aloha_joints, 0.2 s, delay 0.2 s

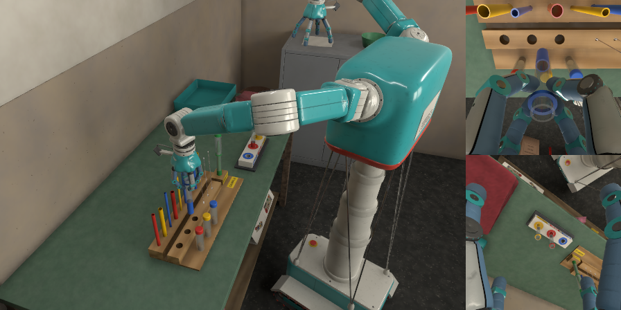R joints 113 51 -68 103 121 -101 -19, 359 -110 477, 0 0 -100, -19 98 0, 126, tips 0 -73 123, 72 0 123, 0 72 123, -72 0 123. L joints 90 105 -113 95 -73 66 -25, 347 606 219, 0 0 -100, 91 -42 0, 13, tips 0 13 121, 14 0 121, 0 -13 121, -12 0 122. Torso joints 507. Base. Camera -255 1131 903, 51 -63 -59, -78 -63 -1
[1.575, 1.835, -1.976, 1.657, -1.282, 1.143, -0.438, 0.10, 0.000, 0.013, 0.121, 0.014, 0.000, 0.121, 0.000, -0.013, 0.121, -0.012, 0.000, 0.122, 1.965, 0.884, -1.178, 1.798, 2.120, -1.757, -0.336, 1.00, 0.000, -0.073, 0.123, 0.072, 0.000, 0.123, 0.000, 0.072, 0.123, -0.072, 0.000, 0.123, 0.507, 0.000, 0.000, 0.000]

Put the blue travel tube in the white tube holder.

[1.640, 1.820, -1.870, 1.917, -1.348, 1.236, -0.114, 0.00, 0.000, -0.006, 0.109, -0.015, 0.000, 0.101, 0.000, 0.014, 0.102, 0.016, 0.000, 0.101, 1.965, 0.884, -1.178, 1.798, 2.120, -1.757, -0.335, 1.00, 0.000, -0.073, 0.123, 0.072, 0.000, 0.123, 0.000, 0.072, 0.123, -0.072, 0.000, 0.123, 0.507, 0.000, 0.000, 0.000]
